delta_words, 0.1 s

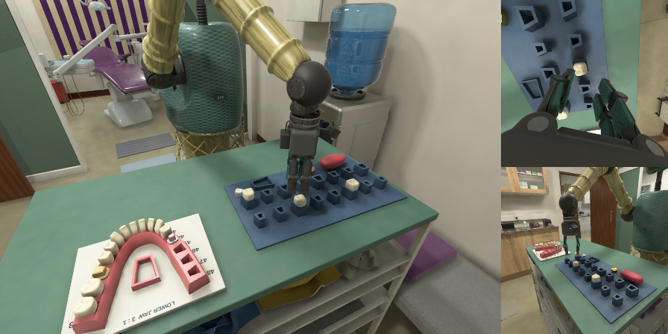R 110 354 492, -1 100 0, -10 0 -100, 44. Base. Camera 478, -1 54 84, 100 2 0

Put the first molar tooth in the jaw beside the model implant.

R right 48 away 21 ccw 6 B500500500
